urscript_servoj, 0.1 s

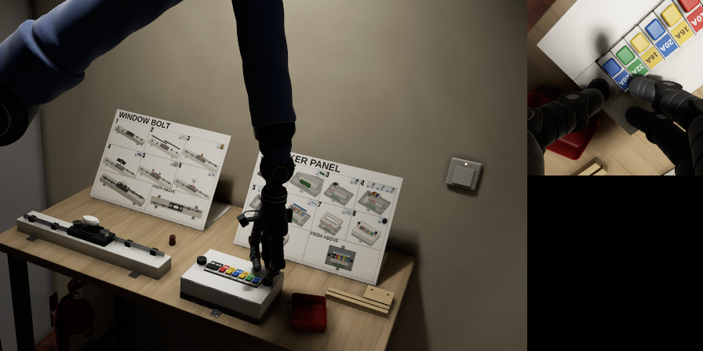R joints 6 134 -82 124 -12 10 79, 135 -796 102, 0 -1 -100, 97 25 0, 21, tips 0 -22 176, 15 22 178, -15 21 178. Torso joints 758. Base. Camera -966 -582 829, 90 -15 -40, -12 -99 9
servoj([0.1072, 2.3363, -1.4291, 2.1660, -0.2100, 0.1683, 1.3801])
rq_move(219)
set_thumb([0.000, -0.022, 0.176])
set_index([0.015, 0.022, 0.178])
set_middle([-0.015, 0.021, 0.178])
set_torso([0.758])
set_base([0.000, 0.000, 0.0000])

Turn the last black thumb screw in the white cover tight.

servoj([0.1618, 2.3182, -1.4447, 2.1493, -0.2480, 0.1662, 1.8063])
rq_move(204)
set_thumb([0.000, -0.031, 0.179])
set_middle([-0.015, 0.021, 0.179])
set_base([0.000, 0.000, 0.0003])
